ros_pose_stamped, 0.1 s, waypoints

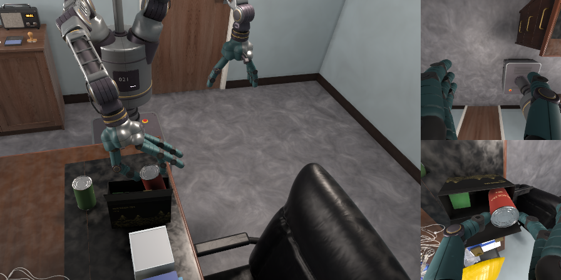R 1036 -49 1028, 28 25 -93, 12 95 29, 70, tips 0 -13 230, 37 164 206, 0 85 235, -37 164 206. L 558 499 1095, 0 -1 -100, 0 -100 1, 202, tips 0 120 232, 37 -117 235, 0 -117 235, -37 -117 235. Camera 1884 -137 1975, -69 29 -66, 30 95 10
right_pose: {position: {x: 1.0359, y: -0.0490, z: 1.0282}, orientation: {x: 0.078, y: 0.979, z: 0.137, w: 0.132}}
right_gripper: {position: 0.0700}
right_thumb: {thumb_x: 0.0000, thumb_y: -0.0130, thumb_z: 0.2298}
right_index: {index_x: 0.0368, index_y: 0.1640, index_z: 0.2062}
right_middle: {middle_x: 0.0000, middle_y: 0.0852, middle_z: 0.2353}
right_ring: {ring_x: -0.0368, ring_y: 0.1640, ring_z: 0.2062}
left_pose: {position: {x: 0.5577, y: 0.4991, z: 1.0947}, orientation: {x: 1.000, y: -0.002, z: -0.002, w: 0.003}}
left_gripper: {position: 0.2017}
left_thumb: {thumb_x: 0.0000, thumb_y: 0.1195, thumb_z: 0.2318}
left_index: {index_x: 0.0368, index_y: -0.1168, index_z: 0.2345}
left_middle: {middle_x: 0.0000, middle_y: -0.1168, middle_z: 0.2345}
left_ring: {ring_x: -0.0368, ring_y: -0.1168, ring_z: 0.2345}

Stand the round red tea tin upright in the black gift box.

right_pose: {position: {x: 1.0361, y: -0.0504, z: 0.9631}, orientation: {x: 0.082, y: 0.979, z: 0.135, w: 0.127}}
right_gripper: {position: 0.0555}
right_thumb: {thumb_x: 0.0000, thumb_y: -0.0070, thumb_z: 0.2270}
right_middle: {middle_x: 0.0000, middle_y: 0.0739, middle_z: 0.2356}
left_pose: {position: {x: 0.5584, y: 0.4990, z: 1.0945}, orientation: {x: 1.000, y: 0.000, z: 0.000, w: 0.000}}
left_index: {index_x: 0.0368, index_y: -0.1169, index_z: 0.2345}
left_middle: {middle_x: 0.0000, middle_y: -0.1169, middle_z: 0.2345}
left_ring: {ring_x: -0.0368, ring_y: -0.1169, ring_z: 0.2345}
